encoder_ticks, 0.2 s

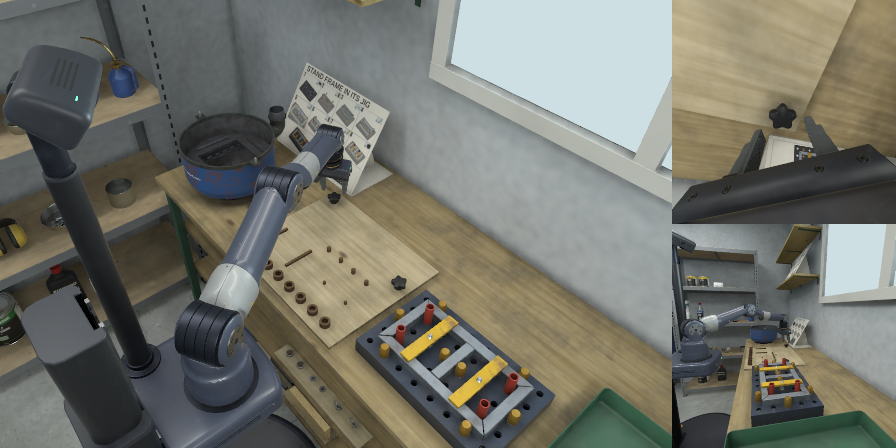R joints -31 79 18 1 71 -3, 685 375 71, 17 12 -98, -56 83 0, 58. Torso joints 463. Base. Camera -157 -660 1169, 46 56 -68, 78 -63 1
1698,2943,2253,2056,2860,2009,58,463,0,0,2048

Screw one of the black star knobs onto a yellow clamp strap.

1698,2941,2257,2056,2858,2009,58,463,0,0,2048
